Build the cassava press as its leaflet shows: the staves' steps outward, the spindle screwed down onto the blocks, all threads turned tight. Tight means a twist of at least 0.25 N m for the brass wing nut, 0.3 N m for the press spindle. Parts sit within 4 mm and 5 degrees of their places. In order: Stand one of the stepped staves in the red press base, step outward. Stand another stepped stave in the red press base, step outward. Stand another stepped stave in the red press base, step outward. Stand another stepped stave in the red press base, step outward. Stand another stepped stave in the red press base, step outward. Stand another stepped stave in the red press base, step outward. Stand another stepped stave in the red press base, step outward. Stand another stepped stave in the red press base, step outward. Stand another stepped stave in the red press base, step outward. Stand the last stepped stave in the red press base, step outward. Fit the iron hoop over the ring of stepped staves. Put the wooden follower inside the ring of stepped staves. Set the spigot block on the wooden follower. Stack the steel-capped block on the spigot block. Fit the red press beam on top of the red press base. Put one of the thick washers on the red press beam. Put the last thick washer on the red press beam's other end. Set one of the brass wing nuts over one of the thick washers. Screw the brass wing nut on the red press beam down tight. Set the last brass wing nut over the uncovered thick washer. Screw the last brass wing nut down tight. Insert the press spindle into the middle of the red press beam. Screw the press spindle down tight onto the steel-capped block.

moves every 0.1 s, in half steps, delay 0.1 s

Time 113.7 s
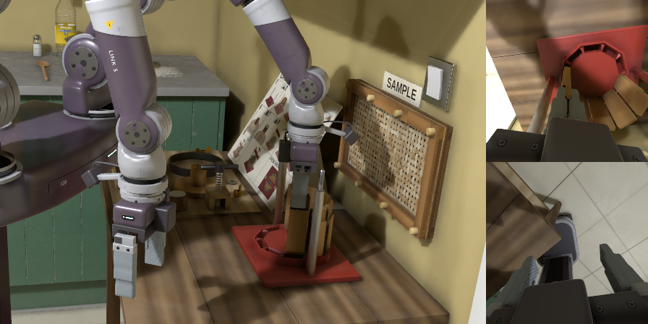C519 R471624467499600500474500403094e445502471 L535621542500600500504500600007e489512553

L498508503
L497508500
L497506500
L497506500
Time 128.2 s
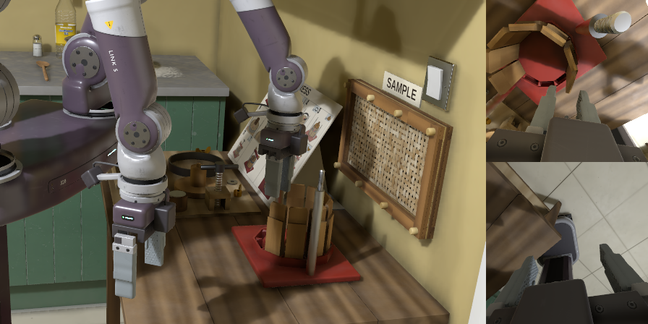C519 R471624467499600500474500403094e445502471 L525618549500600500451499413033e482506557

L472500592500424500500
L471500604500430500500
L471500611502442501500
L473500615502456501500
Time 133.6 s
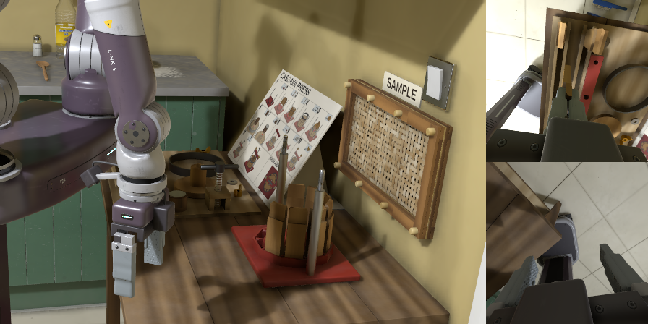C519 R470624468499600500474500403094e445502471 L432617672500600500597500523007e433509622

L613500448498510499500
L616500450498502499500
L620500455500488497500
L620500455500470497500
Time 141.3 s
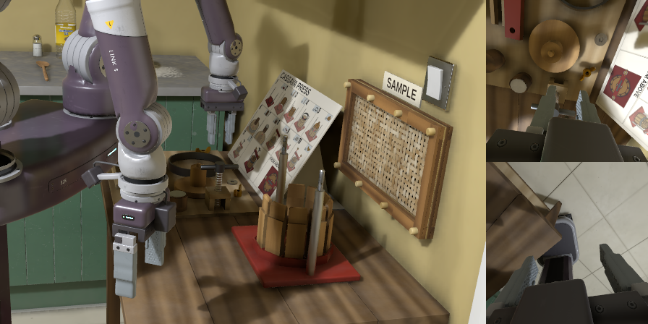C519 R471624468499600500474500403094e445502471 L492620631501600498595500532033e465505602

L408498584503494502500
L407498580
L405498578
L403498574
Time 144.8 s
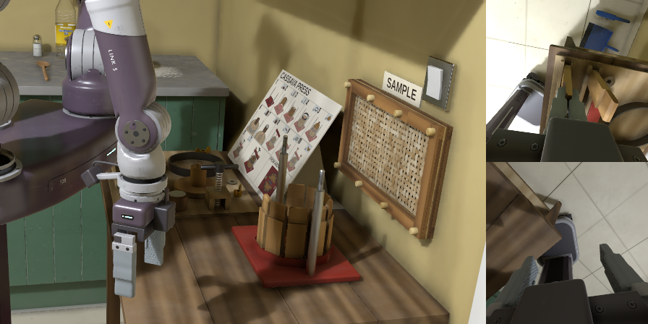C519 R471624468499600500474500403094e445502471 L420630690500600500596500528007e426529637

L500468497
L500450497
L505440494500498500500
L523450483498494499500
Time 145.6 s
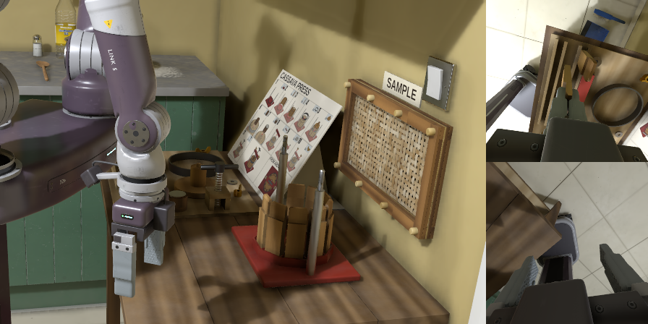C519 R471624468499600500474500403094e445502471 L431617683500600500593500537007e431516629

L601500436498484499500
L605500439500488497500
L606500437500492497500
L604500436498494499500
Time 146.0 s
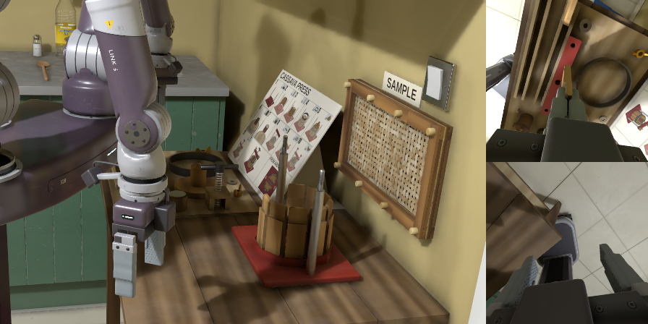C519 R471624468499600500474500403094e445502471 L453617669500600500588500547007e442510622

L603500435498496499500
L604500433
L601500434
L595498434500504497500
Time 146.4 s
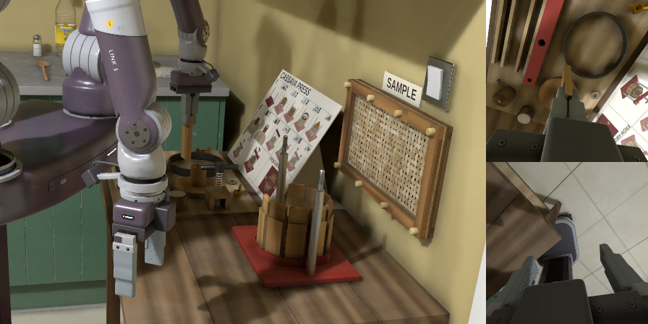C519 R471624468499600500474500403094e445502471 L476617654499600500587501549007e454507614

L591500434500510497500
L587500428498516499500
L587500423498522499500
L580500415498524499500
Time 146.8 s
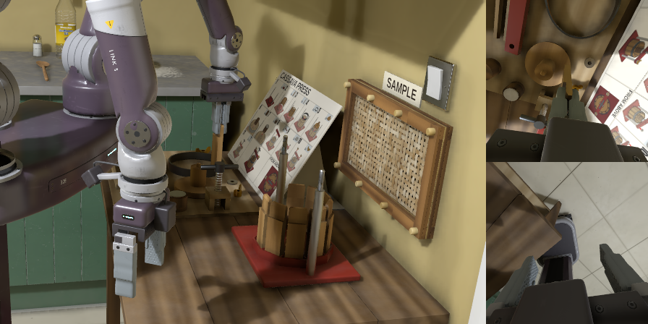C519 R471624468499600500474500403094e445502471 L496617639499600500591501541007e465506606

L568498411498524499500
L553498417498522496500
L541498423498518496500
L536498417498516499500
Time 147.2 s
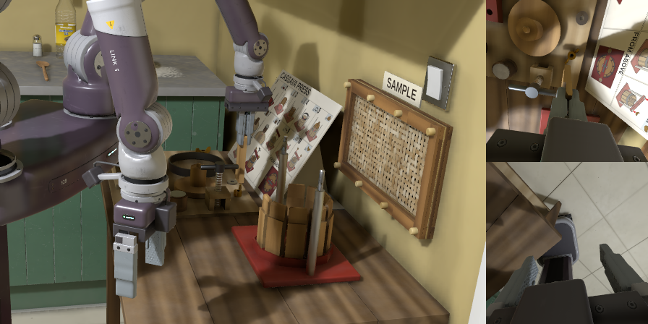C519 R471624468499600500474500403094e445502471 L510617621500600500597500525007e473505597

L537500402498518499500
L533500391498522499500
L525500388497524500500
L520498392497526500500
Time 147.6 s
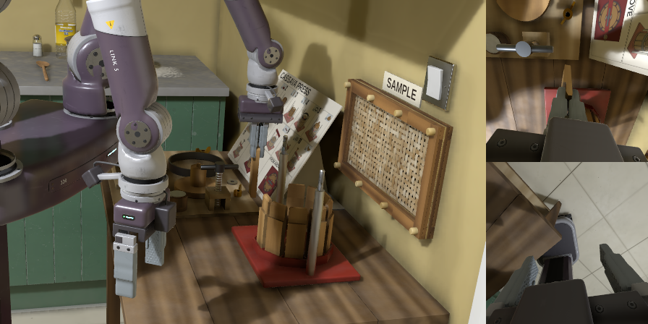C519 R471624468499600500474500403094e445502471 L517618599500600501600500510007e477504586

L515500401498530499500
L513502414498532499500
L510504424497530500500
L510508427497530500500
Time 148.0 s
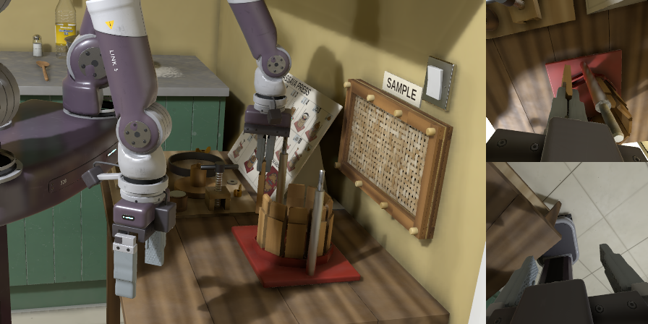C519 R471624467499600500474500403094e445502471 L520618578500600501599501488007e479504574

L509512429498532499500
L508512443498526499500
L504508462497518500500
L501504483
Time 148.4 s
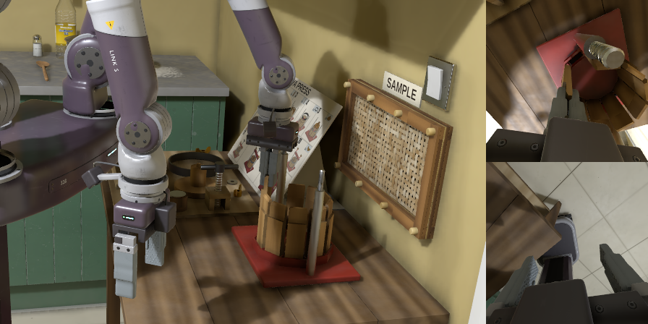C519 R471624467499600500474500403094e445502471 L522621565499600500595501468007e482506567

L499500494
hold
hold
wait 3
L496498502
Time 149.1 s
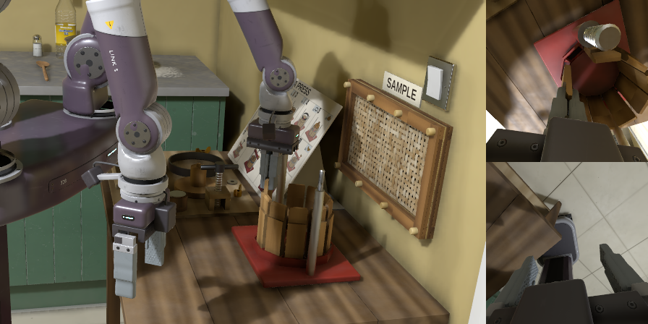C519 R471624467499600500474500403094e445502471 L522621563499600499594501466007e482506566

hold
hold
hold
L498500499501500498500
L498504499
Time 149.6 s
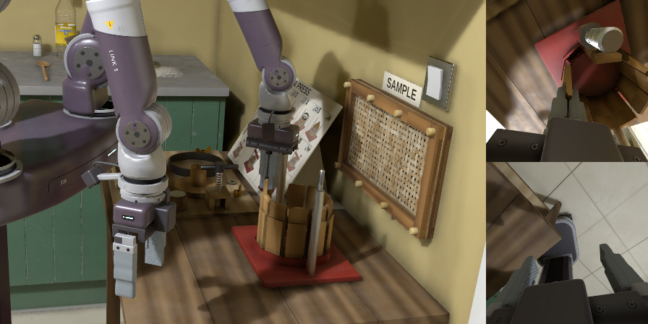C519 R471624467499600500474500403094e445502471 L522621564499600499594501466007e482506566

L497506500
L497508500
L497508500
L497508500
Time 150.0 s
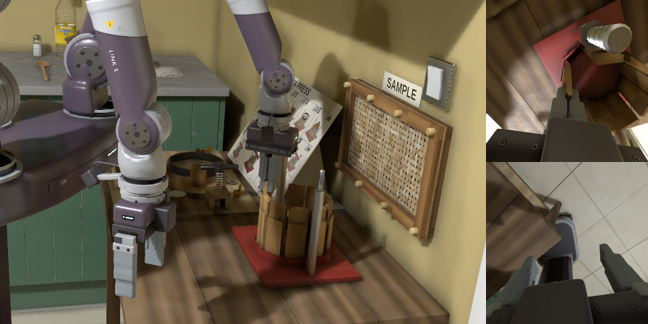C519 R471624467499600500474500403094e445502471 L522623564500600500594500466007e483507565

L498508499
L498508499
L500508500
L499506502
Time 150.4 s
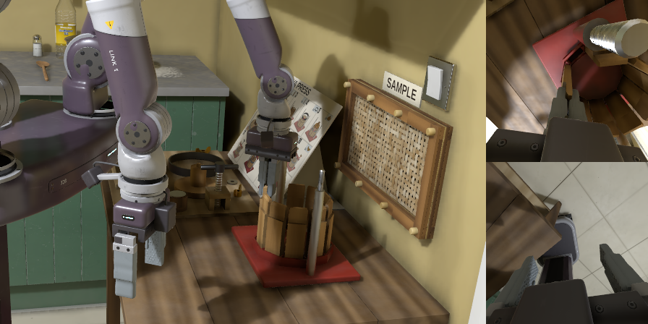C519 R471624467499600500474500403094e445502471 L522625564500600500594500466007e484509565

L497506500
L498508499
L498508499
L497508500
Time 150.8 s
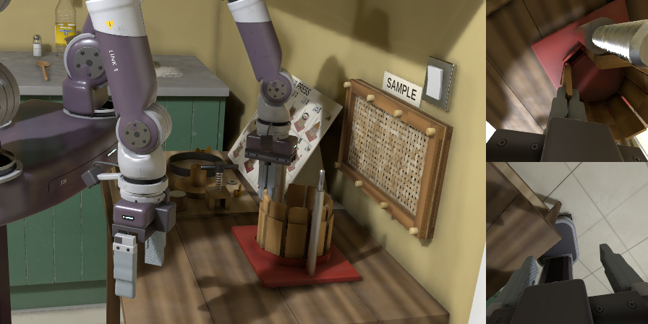C519 R471624467499600500474500403094e445502471 L522627564500600500594500466007e485510565

L497506500
hold
hold
L498498499
hold
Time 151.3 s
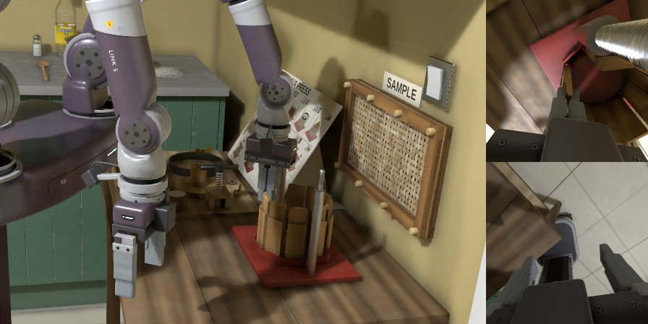C519 R471624467499600500474500403094e445502471 L522629564500600500594500466007e486511565

hold
hold
L497498500500500500523
hold
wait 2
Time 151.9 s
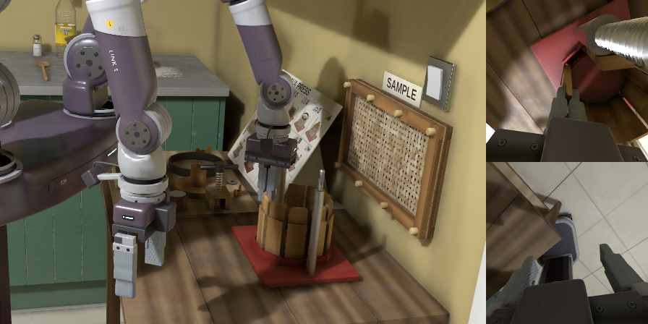C519 R471624467499600500474500403094e445502471 L522629564499600500594501466007e486511565

hold
hold
hold
hold
L499494502
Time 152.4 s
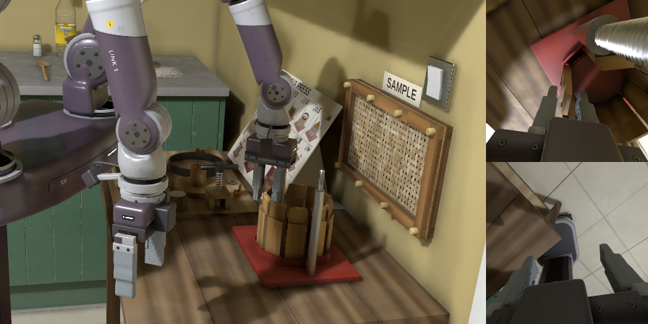C519 R471624467499600500474500403094e445502471 L522628564500600500594500466030e486511565

L499480502
L497468500500502497500
L496462505500506500500
L493464520500518500503
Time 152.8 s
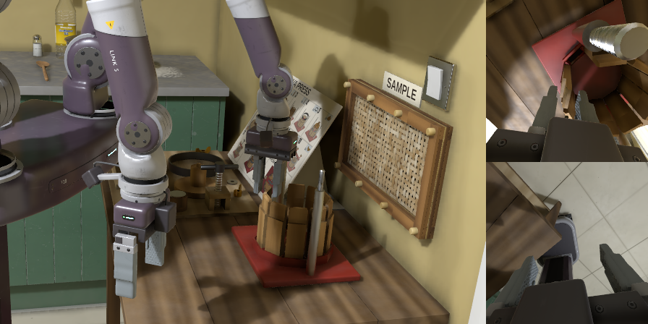C519 R471624467499600500474500403094e445502471 L522624564501600500593499465030e484508565

L486480547500540500500
L481494574502560501500
L476498590502572501500
L469498600502578501500
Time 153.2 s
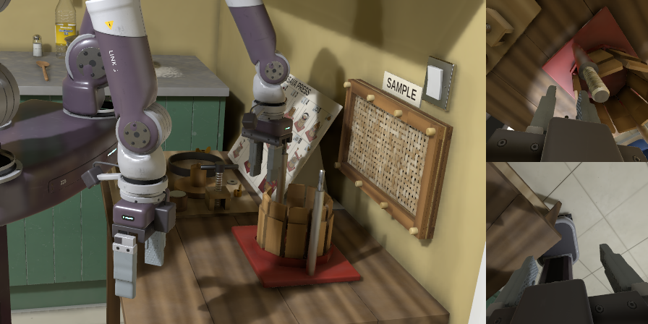C519 R471624467499600500474500403094e445502471 L519620576500600500575500434033e480505571

L467498603502580501500
L464498606502580501500
L457498613502580501500
L451498616503580500500
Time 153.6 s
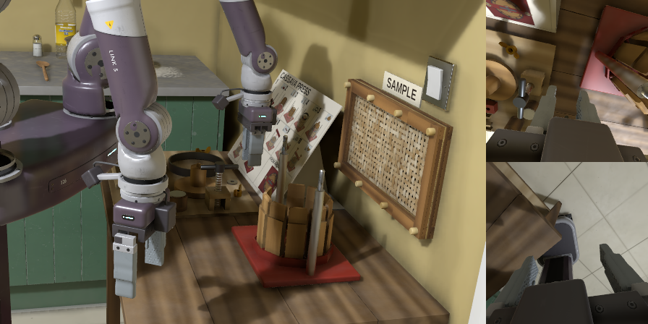C519 R471624467499600500474500403094e445502471 L512620600500600499524499403033e477504584

L446500617504576501500
L441500614503572502500
L435498611503566502500
L430496608504560501500
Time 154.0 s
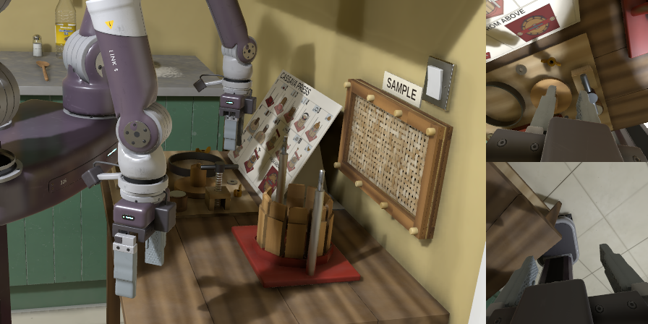C519 R471624468499600500474500403094e445502471 L501620625500600499467499406033e471505598

L426498604503552500500
L421498601502548501500
L416498600503546502500
L413498594504542501500
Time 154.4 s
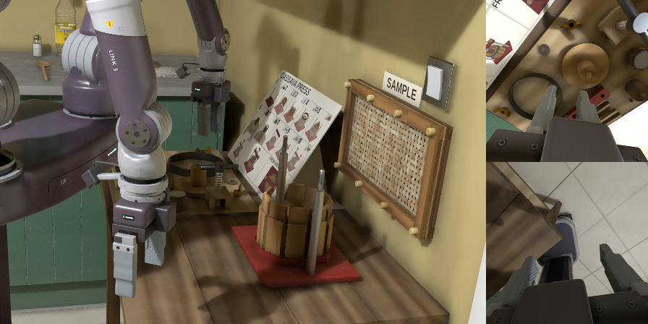C519 R471624468499600500474500403094e445502471 L485620649500600499433499426033e462508610

L411498590504538501500
L408496588503534502500
L403498584502532501500
L401498583502528501500
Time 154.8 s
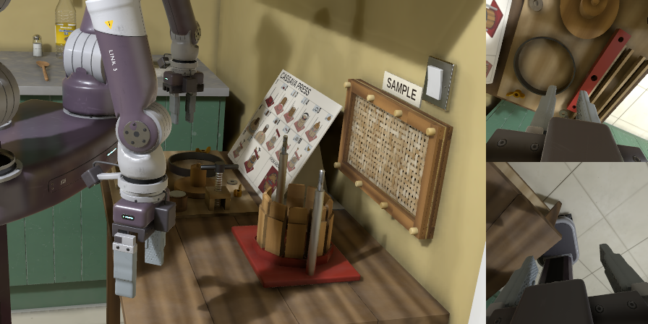C519 R471624468499600500474500403094e445502471 L465620669501600499415500448033e452511621

L398498581503526502500
L403498574503524502500
L412498566502520501500
L427498553502516501500
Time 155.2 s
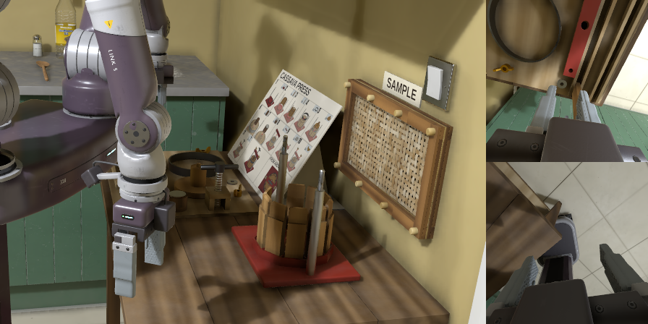C519 R471624468499600500474500403094e445502471 L445619686501600499406500466033e440518631

L449498537502510501500
L471498521502506501500
L488500509
hold
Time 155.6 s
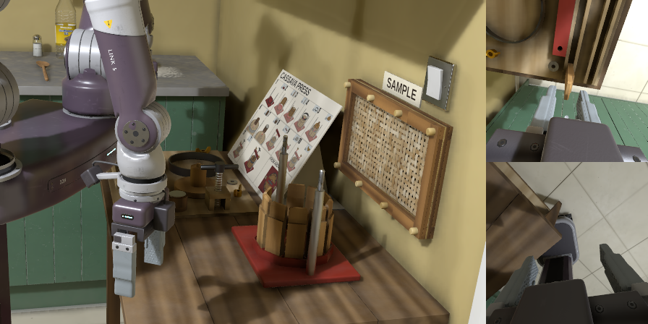C519 R471624468499600500474500403094e445502471 L435619694501600499404500473033e434524635

hold
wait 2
L500498497
L501498496
hold
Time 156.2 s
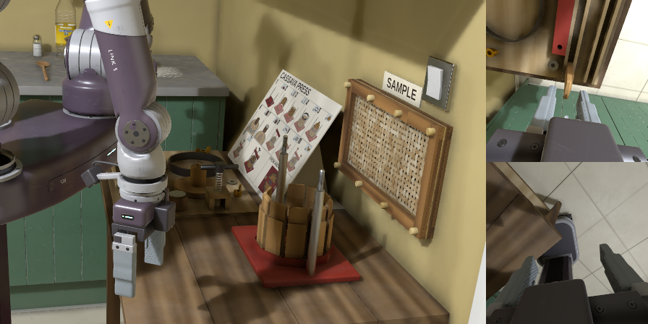C519 R471624468499600500474500403094e445502471 L435620694500600500404500473033e434524635

hold
L498508499
L497520498
L497532498
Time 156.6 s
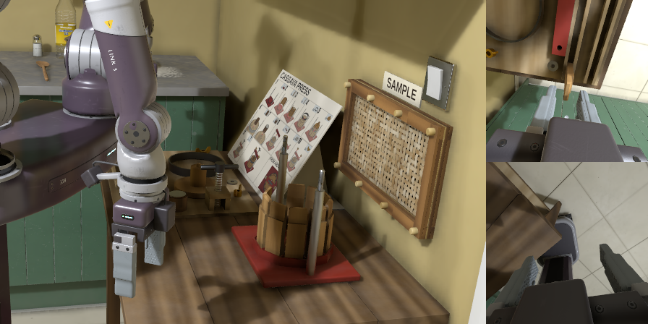C519 R471624468499600500474500403094e445502471 L435621694500600500404500473033e434524636

L498540499
L500534500
L501524498
L500512497
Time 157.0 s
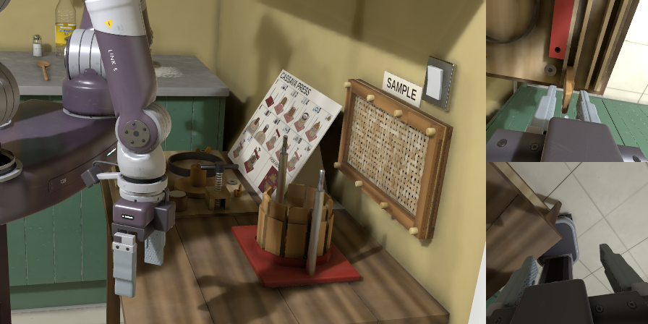C519 R471624468499600500474500403094e445502471 L435629694500600500404500473033e434529638

L500502497501500498467
L500498497
hold
hold
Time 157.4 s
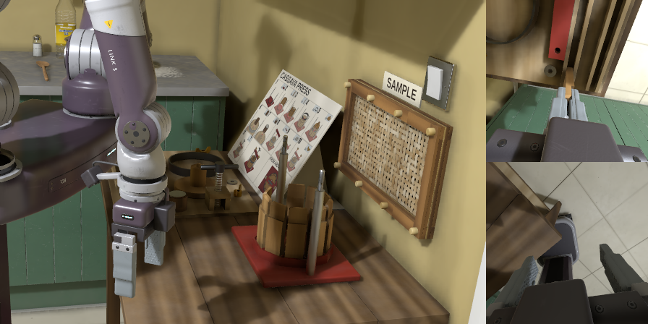C519 R471624468499600500474500403094e445502471 L435630694501600500404501473007e434530638

L501496498
L501484498
L501466498
L500446497
L504434495500502500500
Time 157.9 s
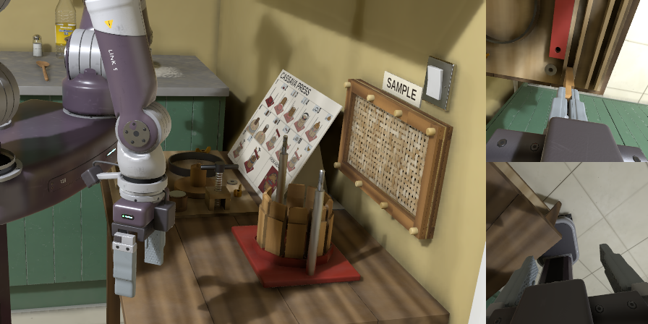C519 R471624468499600500474500403094e445502471 L435627694500600500404500473007e434528637

L521448486500504500500
L545468474500508500500
L574486463499514502500
L594494453497518500500
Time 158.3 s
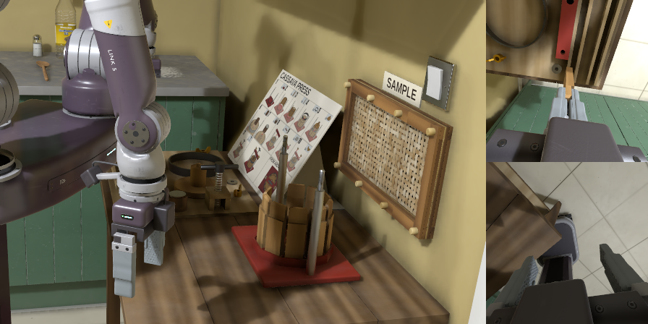C519 R470624468499600500474500403094e445502471 L440617691500600501403501476007e436520633

L605500444498516499500
L608502441500514497500
L606502437
L604502433498504499500
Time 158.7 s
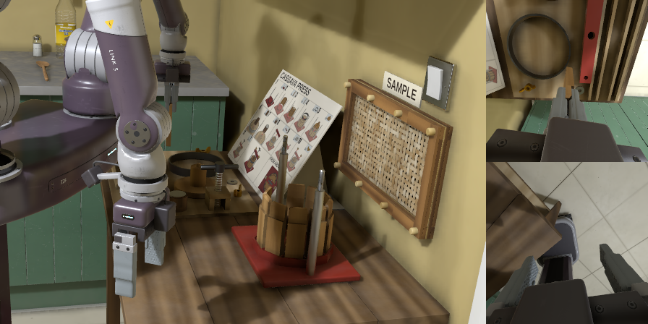C519 R471624468499600500474500403094e445502471 L462617679500600500401500488007e448515626

L600504425498506499500
L595502422500510500500
L588502414498520499500
L583502407498526499500
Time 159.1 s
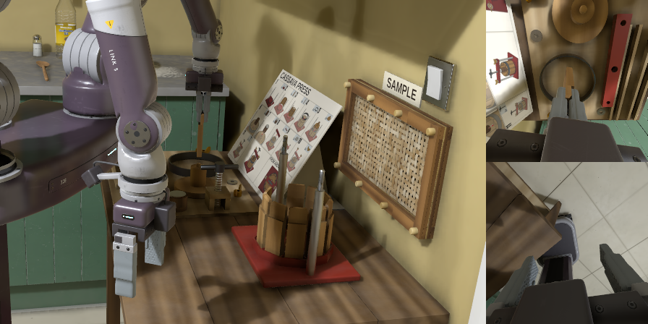C519 R471624468499600500474500403094e445502471 L484617663499600501400499493007e460512618

L575502401498530499500
L569502397498534499500
L564502393498532499500
L560502392498526499500
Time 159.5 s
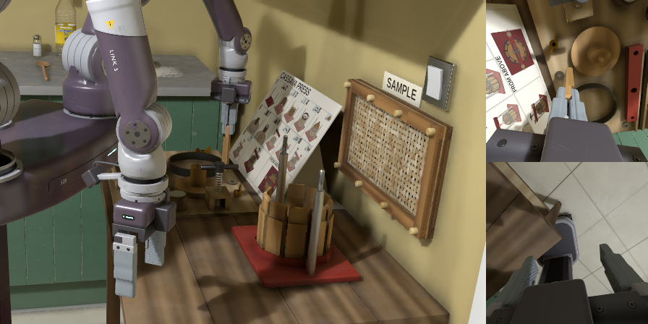C519 R471624468499600500474500403094e445502471 L501618642499600501401499516007e469509607

L553502394497526498500
L544502396497530498500
L530502392498542499500
L516502387498556499500
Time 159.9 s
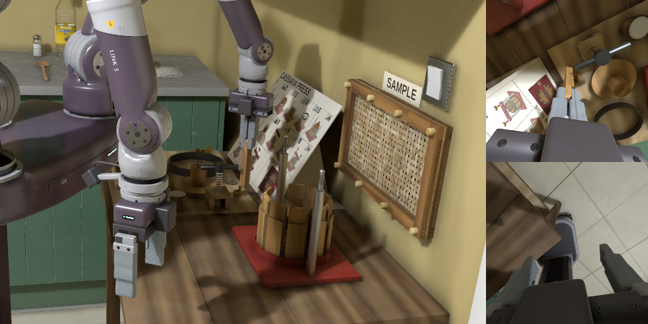C519 R471624468499600500474500403094e445502471 L513619618500600501407500537007e476507595

L505502381497570500500
L503502381497576500500
L515502388497564500500
L530502397497548500500
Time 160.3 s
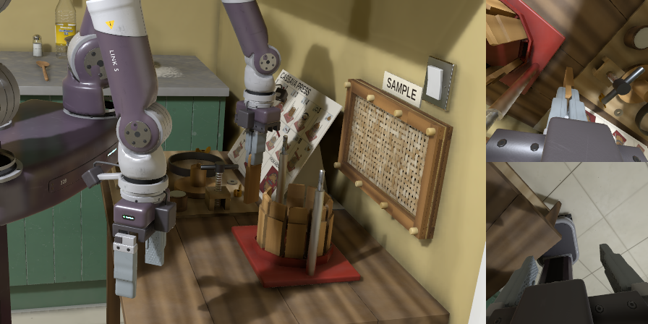C519 R471624467499600500474500403094e445502471 L515620593500600501436499577007e478504581

L544502416
L549502436497502498500
L542502459497486498500
L530502477498478499500
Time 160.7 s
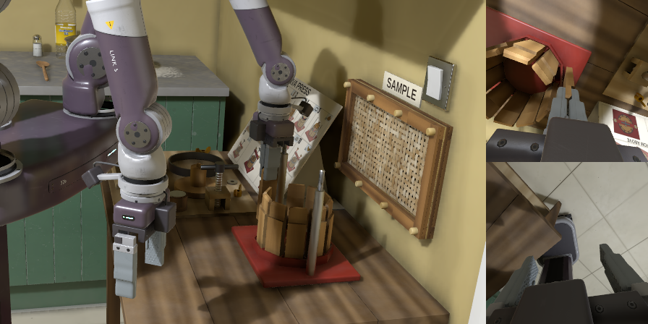C519 R471624467499600500474500403094e445502471 L523621574499600501453499588007e483506571

L516500489
hold
L500498500500498497500
hold
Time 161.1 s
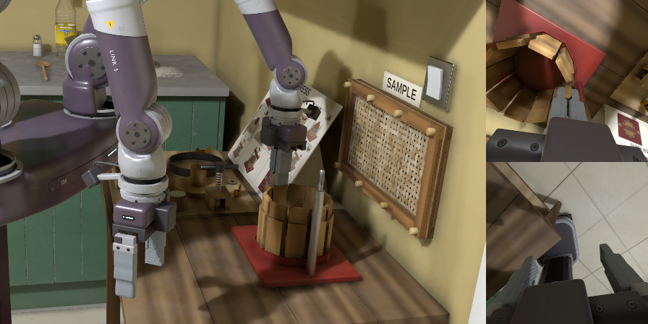C519 R471624467499600500474500403094e445502471 L528621571500600500445500584007e485508569

L497498500500500500500
hold
L496502502
L495506504502500501500
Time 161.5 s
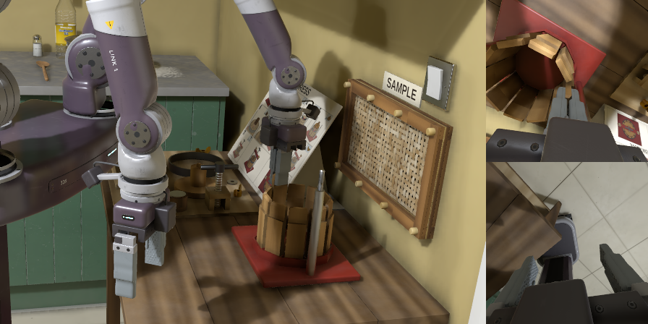C519 R471624467499600500474500403094e445502471 L528622571500600500444500583007e485508569

L496508502
L497506500
L498506499
L498508499
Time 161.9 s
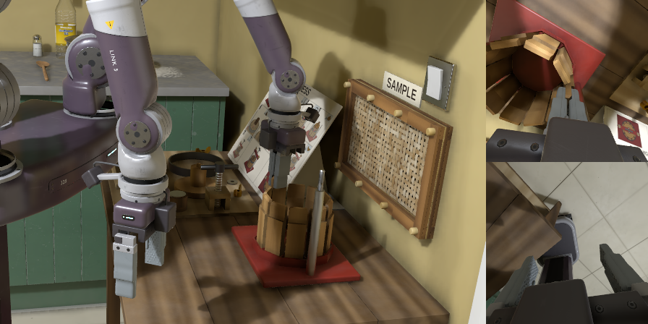C519 R471624467499600500474500403094e445502471 L527623571499600500444499583007e486509569

L497508500
L497508500
L498508499
L498508499
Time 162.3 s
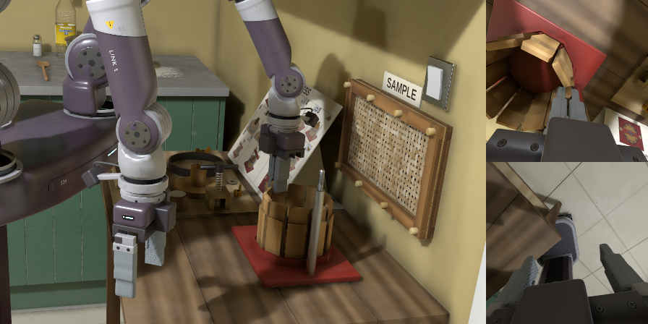C519 R471624467499600500474500403094e445502471 L527626571500600500444499583007e487511570

L497506500
L497506500
L498508499
L498508499
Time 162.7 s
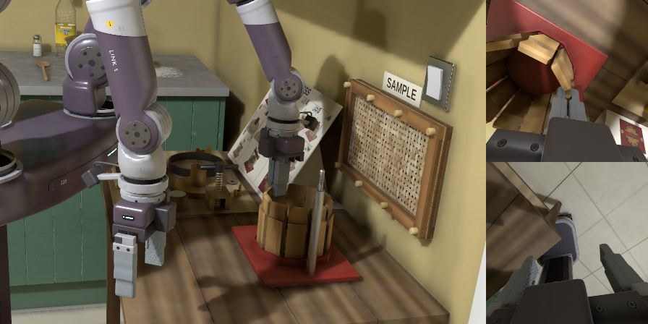C519 R471624467499600500474500403094e445502471 L527628571500600500444500583007e488512570

hold
hold
L498498499
hold
hold
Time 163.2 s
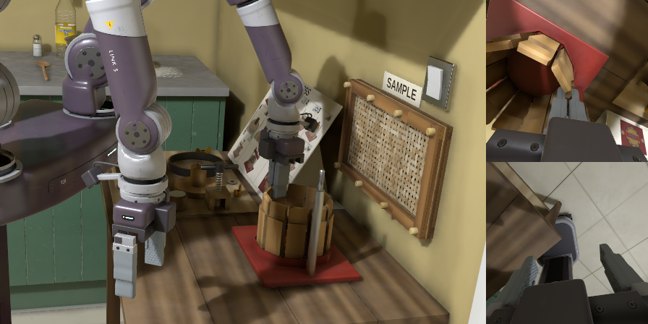C519 R471624467499600500474500403094e445502471 L527628571500600501444499583007e489513569

L497498500
L497498500500500500523
hold
hold
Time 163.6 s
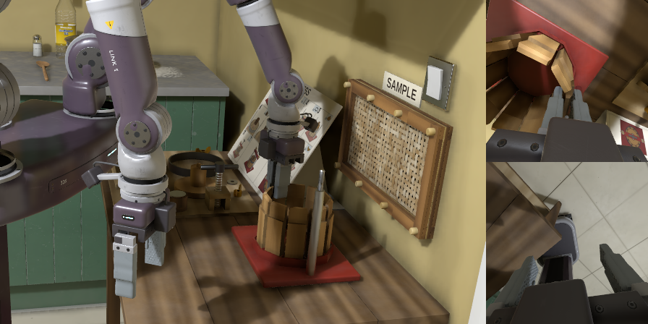C519 R471624467499600500474500403094e445502471 L527628571499600500444499583029e488513569

hold
L498494499
L497480500
L496468502
L494462505
